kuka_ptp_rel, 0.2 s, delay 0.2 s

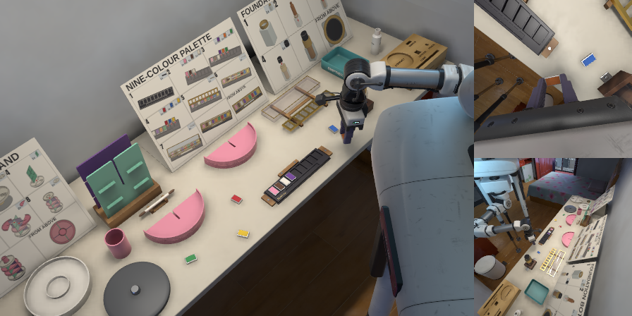R joints 36 89 -85 121 -87 90 -14, 615 190 846, -1 7 -100, 99 16 0, 29. Torso joints 561. Base. Camera -369 348 1909, 65 11 -75, 4 -99 -11

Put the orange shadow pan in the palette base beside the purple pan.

PTP_REL {A1 -4.67, A2 -0.05, A3 -0.51, A4 -0.08, A5 -0.27, A6 -0.43, A7 -3.50}
GRIP(21.0)
